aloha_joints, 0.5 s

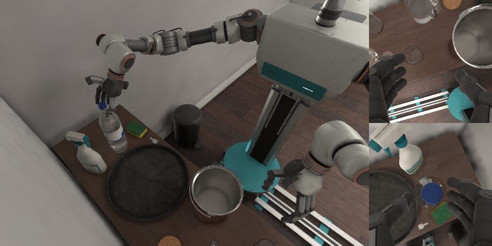R joints 63 51 -35 76 -134 92 -64, 706 -496 287, 43 -21 -88, -35 -94 5, 53, tips 0 -36 145, 23 34 146, 0 34 146, -23 34 146. L joints 69 40 -51 106 -118 101 -62, 587 194 300, 40 -6 -92, -38 -92 -10, 79, tips 0 50 145, 23 -47 147, 0 -47 147, -23 -47 147. Torso joints 753. Camera 919 134 895, -47 -43 -77, -68 74 0
[1.205, 0.701, -0.893, 1.845, -2.056, 1.761, -1.078, 0.63, 0.000, 0.050, 0.145, 0.023, -0.047, 0.147, 0.000, -0.047, 0.147, -0.023, -0.047, 0.147, 1.094, 0.883, -0.619, 1.320, -2.333, 1.598, -1.114, 0.42, 0.000, -0.036, 0.145, 0.023, 0.034, 0.146, 0.000, 0.034, 0.146, -0.023, 0.034, 0.146, 0.753]

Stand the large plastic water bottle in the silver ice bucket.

[1.205, 0.701, -0.893, 1.845, -2.056, 1.761, -1.078, 0.63, 0.000, 0.050, 0.145, 0.023, -0.048, 0.147, 0.000, -0.048, 0.147, -0.023, -0.048, 0.147, 1.090, 0.882, -0.620, 1.318, -2.335, 1.590, -1.114, 0.32, 0.000, -0.028, 0.145, 0.023, 0.026, 0.146, 0.000, 0.026, 0.146, -0.023, 0.026, 0.146, 0.753]
